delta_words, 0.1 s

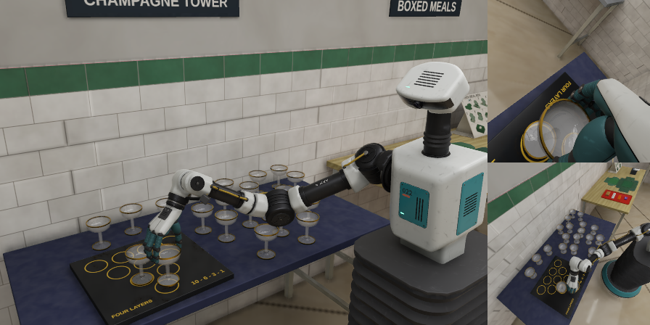R -232 679 1109, 1 100 0, -63 0 -78, 79, tips 14 1 125, 21 95 126, 4 95 125, -12 90 121, -28 93 108. Base. Camera 825, 0 33 94, 100 0 0

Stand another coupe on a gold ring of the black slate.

R left 4 down 19 ccw 1 tipleft 1 close 15t501529499i500482501m501489500r500499500l500500500 B500500500
